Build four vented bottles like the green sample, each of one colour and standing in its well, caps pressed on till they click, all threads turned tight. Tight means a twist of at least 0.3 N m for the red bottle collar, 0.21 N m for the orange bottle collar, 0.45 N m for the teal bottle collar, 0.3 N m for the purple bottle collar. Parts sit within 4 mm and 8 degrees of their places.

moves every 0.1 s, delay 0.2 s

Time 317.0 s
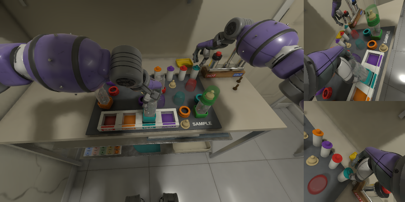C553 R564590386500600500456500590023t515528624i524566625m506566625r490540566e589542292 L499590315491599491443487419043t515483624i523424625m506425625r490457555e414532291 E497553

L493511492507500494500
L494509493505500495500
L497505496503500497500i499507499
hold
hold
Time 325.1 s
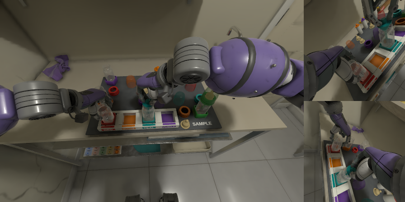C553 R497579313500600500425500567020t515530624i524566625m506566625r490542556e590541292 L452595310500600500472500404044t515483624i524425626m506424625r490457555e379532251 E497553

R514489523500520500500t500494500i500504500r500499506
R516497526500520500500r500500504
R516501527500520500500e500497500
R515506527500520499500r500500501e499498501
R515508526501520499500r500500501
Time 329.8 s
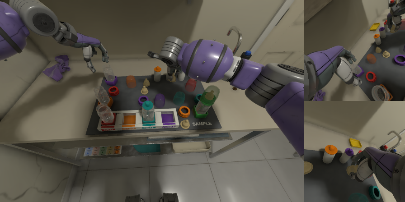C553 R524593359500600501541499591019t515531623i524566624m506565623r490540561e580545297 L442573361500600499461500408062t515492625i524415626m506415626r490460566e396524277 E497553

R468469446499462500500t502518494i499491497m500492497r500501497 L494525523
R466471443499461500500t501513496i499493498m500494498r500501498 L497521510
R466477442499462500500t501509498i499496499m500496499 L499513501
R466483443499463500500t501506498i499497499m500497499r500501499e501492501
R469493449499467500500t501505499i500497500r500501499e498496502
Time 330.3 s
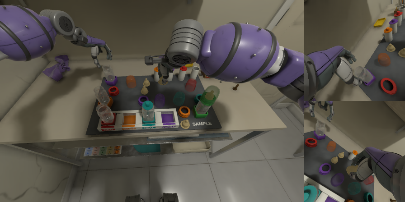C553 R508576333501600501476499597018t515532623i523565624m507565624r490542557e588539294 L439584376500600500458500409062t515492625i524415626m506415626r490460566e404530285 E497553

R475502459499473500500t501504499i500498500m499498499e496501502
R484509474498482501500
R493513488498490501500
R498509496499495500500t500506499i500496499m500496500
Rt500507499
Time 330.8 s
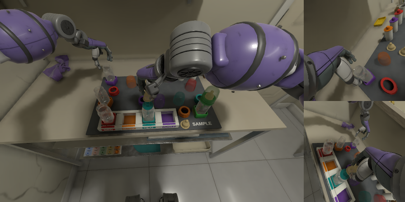C553 R496575312501600500435500576020t515530624i524566625m506566624r490543556e587540294 L440584376500600500458500409062t515492625i524415626m506415626r490460566e404530285 E497553

Ri499495499m500496499
Rt500507498i499496499
R500501501t500504499i500498500m500498499r500500501 L500502500
R501505501t500503500m500499500r500499503 L499508501
R501509502t500502500i500499500r500498504 L499515501
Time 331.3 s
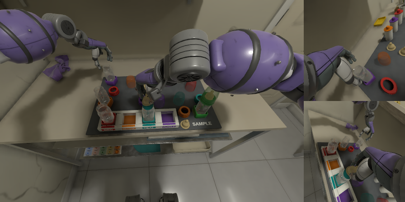C553 R496577312501600500433501574021t515529624i523565625m506565625r490543556e587540294 L440584376500600500458500409062t515492625i524415626m506415626r490460566e404530285 E497553

R501512501m500499500r500498504 L500522500
R501512501t501502500r500499504 L501526500t500498500i500502500m500503500
R500509500i500499500 L500523500t500492500i500508500m500509500
R500506500t500501500m500500499 L500515500t500489500i500511500m500511500
R500503500i500499500m500500499r500500499 L500507500t500496500i500501500m500502500
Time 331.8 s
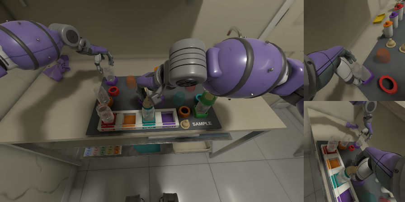C553 R496582312501600500433501574023t515528625i524566625m506566626r490541561e588543293 L439594376500600500458500409060t515491625i524416626m506416626r490460566e405535285 E497553

R500502500500498500500t499500500i500501500m500501500r500500498 Lt501487498i499506499m500506498r500500498
Rt500499500 Lt502477495i499511498m500511497r500500497
Rt500498500i500502500m500502501 L500499500t502471492i498515497m500514496r500500497
Rt500497500i500503500m500503501 L500490500t502473493r500500497
R500500500500499500500t500494500i500506500m500506500r500500501 L500478500i498516497m500515496r500500497
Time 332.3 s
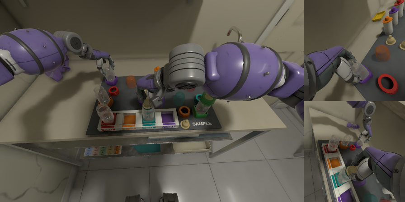C553 R496583312501600500431501573025t515527625i524567626m506567625r490541560e588544293 L439597376500600500458500409043t515481624i524423625m506424625r490460564e405536285 E497553

Rt500493499i500506499m500506499r500500503 L500459500t502475494i499515498m500514497r500500497e496479500
R500498500500498500500r500499504 L500445500t502478495i499513498m500512497r500499497e497473501
R500490500i500502500m500502500r500499504 L500433501t502481496i499511498m500510497r500499497e499469500
R501479502 L502433499t501485497i499509499m500508498r500499497e501470500
R504464509 L509440493t501487498i499507499m500507498r500499498e501472500
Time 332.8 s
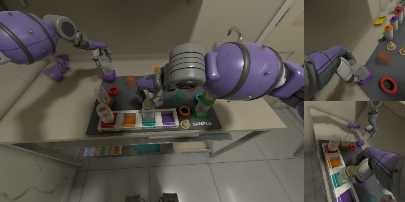C553 R496582312501600500430501571040t515519624i524574625m506574625r490540564e588543293 L439578376500600500458500409042t515481624i524423625m506425625r490459559e404526284 E497553

R508457519t500503500i500497500m500497500r500500501 L519453485498499501500t501489498m500505499e500476497
R515461537t500505500i500495500m500495500 L534470475498497502500i499506499r500499499e498479495
R522473552t500505500i500495500m500495500 L547486466498495502500r500499499e499484495
R527486563t500504500i500495500m500495500 L555495460498494502500t501485498i499507499m500507499e500484496
R529497566t500504500i500496500m500496500 L557499458497494502500t501483497i499509499m500508498
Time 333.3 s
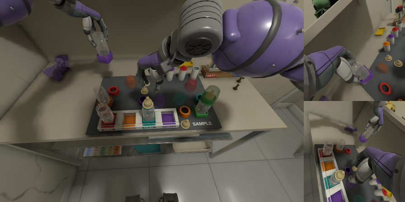C553 R501565323501600500430501571034t515522624i524571625m506571625r490540566e591533293 L449554368498600499460498408043t515483624i524423625m506425625r490458556e403514283 E497553

R528505566t500501500i499500500m500499500 L556500458497495502500t502482497
R528511565t501507499i499496499m500496499r500501499 L556501459497495502500t502483497
R527518563t500501500i500499500m500499500r500501500e488505507 L555500459497495501500t501484497e524484512
R526524562t500504499i500497499m500497499e482506510 L557500458497494501500t501485498i499508499m500507498e531482514
R525531558t500499500i500501500m500501500r500500501e477510511 L556500459498494502500e536483516
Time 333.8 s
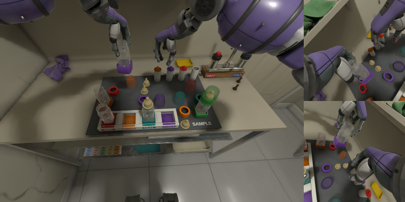C553 R515565356501600499430501571022t515528624i523566625m506565625r490540565e588534295 L478554347494600495470493405043t515482624i524423626m506425625r490457556e410507286 E497553

R522538553e472513512 L556500459498495502500t501486498e543483517
R516542540t500498501i500501501 L555500460498495502500i499507499
R510542526 L554502460497495502500t501487498m500506499
R505534513 L549511463498495502500
R502523504 L539525471498496502500i499506499
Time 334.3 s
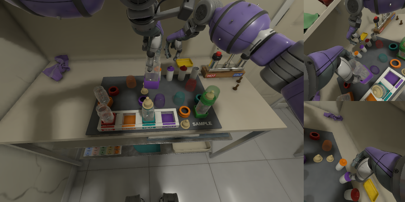C553 R526582381500600499430501571023t515528624i523566625m506566625r490541566e574540300 L506554326491599491479489403043t515482625i524423626m506425625r490457556e433498293 E497553

R499512500 L524544482t501488498e531515510
R499504500 L511556492m500506498e518524510
L502556498e508527509
L500548499t501487498e506524507
L500535500t501486497i499507499e504518505
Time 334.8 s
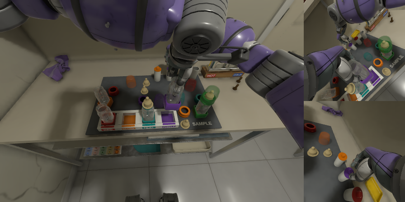C553 R527591384501600500430501571023t515527624i523566626m506566625r490541566e573543300 L520573315489599488484487402043t515483624i524423625m506425625r490457556e447506298 E497553

L500521500t501485497m500507498e502514503
L500509500i499508499e502506501
Lt501484497m500508498e501501500
Lt501483497i499509499
hold
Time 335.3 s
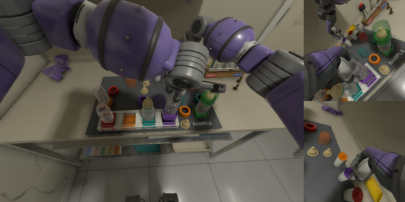C553 R527590384501600500430501571023t515527624i523566626m506566625r490541566e573542300 L520586315490599488484487402043t515482624i524423625m506425625r490457556e448512299 E497553

hold
hold
hold
Lt501485497i499508498m500507498
hold
hold
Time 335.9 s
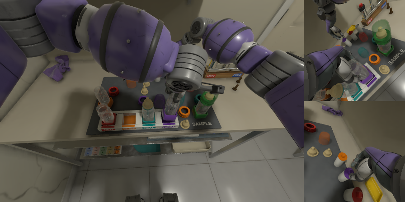C553 R527591384501600500430501571023t515527624i523566626m506566625r490541566e573543300 L520587315490599488484487402043t515482624i524423626m506425625r490457556e448513300 E497553

L498504500t501482497m500508498
L497508500501499500500t501481497i499509499
L497510500m500509498
L500507500
L503504503t501482497
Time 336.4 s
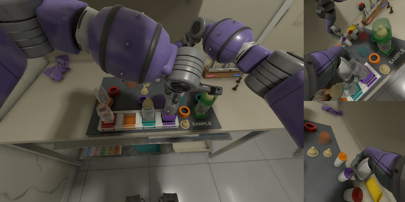C553 R527591384501600500430501571023t515527624i523566626m506566625r490541566e573543300 L519589316490599489485488402043t515482624i524423625m506425625r490457556e448514300 E497553

L505502505t501484497i499509499m500508498
L503503504501500499500t501485497i499508499
L499505500503500497500t501486497m500507498
L494508495506500495500t501486498i500507499m500506498
L492510492508500494500t501484497
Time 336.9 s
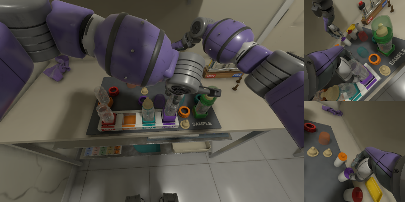C553 R527591384501600500430501571023t515527624i523566626m506566625r490541566e573543300 L520591317491599490485488402043t515483624i524424625m506426625r490457556e448516300 E497553

L493510492507500494500t502482497i499508499m500507498
L494510493506500495500t501481497
hold
Lt501483497
L500500500
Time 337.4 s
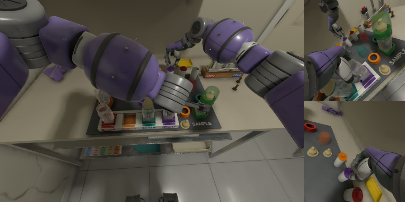C553 R527591384501600500430501571023t515527624i523566626m506566625r490541566e573543300 L517595314500600501484501401043t515482624i524424626m506425625r490457556e444520300 E497553

Lt501485497
Lt501486498i499507499m500507499
hold
Lm500506498
Lt501486498
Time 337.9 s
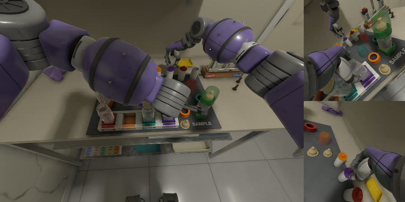C553 R527591384501600500430501571023t515527624i523566626m506566625r490541566e573543300 L517596314500600501484501401043t515482624i524423626m506425626r490457556e444520300 E497553

L500501500t501487498
Lt501486498
Lt501485498
Lm500507499
R500503500 Lt501492499i500504499m500504499
R500508500 L500500500500499500500t500501500i500501500m500501500
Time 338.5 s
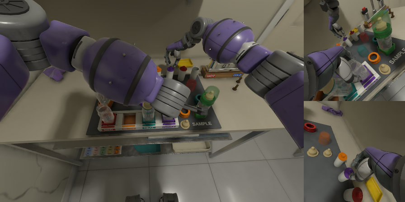C553 R527591384501600500430501571023t515527624i523566626m506566625r490541566e573543300 L517596314500600501484501401043t515482624i524423626m506425625r490457556e444520300 E497553

R500512501 L500501500500498500500i500499500m500499500
R500512501 Lt500501500i500498500m500498500
R500509500t500506500i500494500m500496501 L500495499i500499500m500499500e500495500
R500505500 L500485499t500501500i500499500m500499500e498488499
R500502500t500505500i500494500m500495500 L498468500500503500500t500506500i500494500m500493500r500501502e489477496
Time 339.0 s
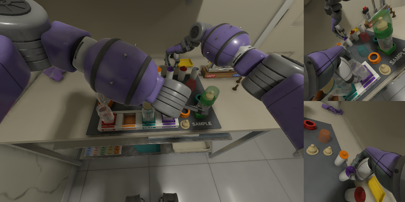C553 R527596384501600500430501571021t515529625i523565626m506565625r490541566e572545300 L517595313500600501486501401047t514484625i524421625m506423625r490457556e444519300 E497553

Ri500495500m500494500e499499500 L495449502500509500500t500507500i499493500m500492500r500501505e478465490
R500496500t501510497i499495498m500495498r500500499 L483441506500516500500r500501505e459461483
R500487499t502520492i498491496m500492495r500500497 L465447510500520500500m500497500r500501506
R500472500t502524491i498490496m500492495 L448460515500522500500r500501505
R499457501t502522491i498489495m499491495r500500497 L437475518500523500500r500501504
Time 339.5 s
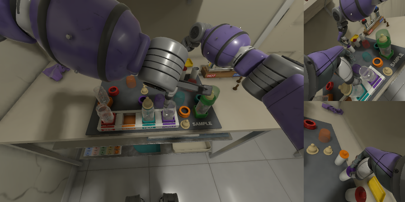C553 R527594383501600500430501571009t515535624i523559625m506559625r490541565e572544300 L510572315500600501467501405061t514491625i523415626m506415625r490459562e428504294 E497553

R498454494500499500500t502522491i498487495m499490495r500500497e510477499 L432492519499523500500e427510457
R498458482500496500500r500500497 L431503520499523501500e437516455
R497466466500493500500r500500497 L433511520500523501500r500500501e451522459
R495473450499490501500t503524489i498486494m500489494r500501497 L433517519500523501500e461526463
R493478439499489500500t503525489 L433520519500523501500e472527470
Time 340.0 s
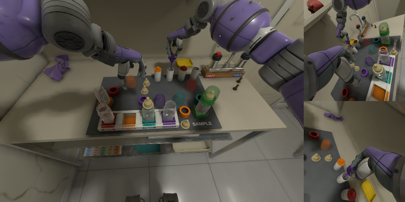C553 R526574377501600501426500568008t515536623i524559625m505559624r490541560e580536298 L477568325500600500433500426062t514492624i523415626m506415625r490460566e394510273 E497553

R492482434499488500500r500501497 L433523519500523501500e481525479
R491486434499488500500m500489495 L441525517500522501500e490521489
R492489434499488501500 L451524514501519500500
R492491433499489501500i496486494r500501499 L466522509501514500500
R492492432499489500500 L481518505501508501500
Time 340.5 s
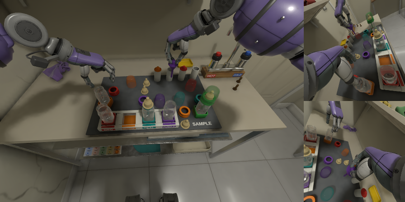C553 R522565345501600501414500552007t515537623i525559625m506559624r490542556e598535287 L446579334501600500410500456062t514492624i523415626m506415625r490460566e385522263 E497553

R492495437498489500500t502523490 L494512502500504501500
R493498446498490500500e512496488
R495502461498493500500
R497505476499496500500 L500500500
R498506489
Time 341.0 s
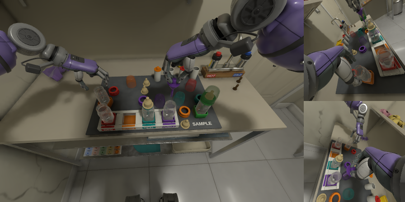C553 R518562316501600501407501537007t515537623i524559625m506559624r490543556e606533280 L441584335500600500407500463062t514492624i523415626m506415625r490460566e385525264 E497553

R499504497499499501500t502516494i497489496m500493497
Rt502515494
hold
hold
R501506500 L501507500
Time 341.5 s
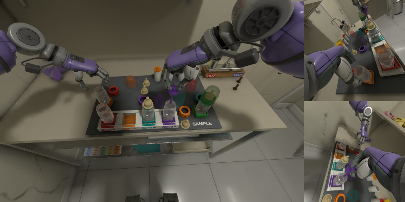C553 R518564313500600500406500535008t515536623i524559625m506559624r490543556e607534278 L441584335500600500407500463062t514492624i523415626m506415625r490460566e385525264 E497553

R502514501 L501515500
R502526501 L500523500
R501534501 L500526500t501498500i500502500m500503500e502507503
R500535500 L500523500t501492500i500508500m500508500
R500531500 L500515500t500498500i500504500m500504500
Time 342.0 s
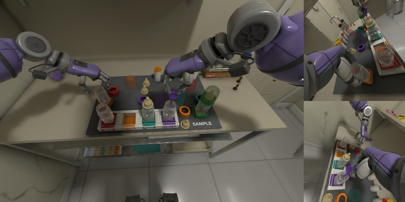C553 R518573313500600500406500535008t515536623i524559625m506559624r490543556e608538277 L441592335500600500407500463061t515491624i523415626m506415625r490460566e386528265 E497553

R500523500 L500507500t500492499i500503499m500504499r500500499
R500516500t501512496i498491497m500495498 L500503500t500499500i500502500m500502500r500501500
R500508500501499500500t500504499i499497499m500498499 Lt500496500i500505500m500505500r500501500
R501504500500498500500t500499500i500501500m500501500 L500498500t500496500
R500502500500498500500t500499500 L500489500t500499500i500501500m500501500r500499500
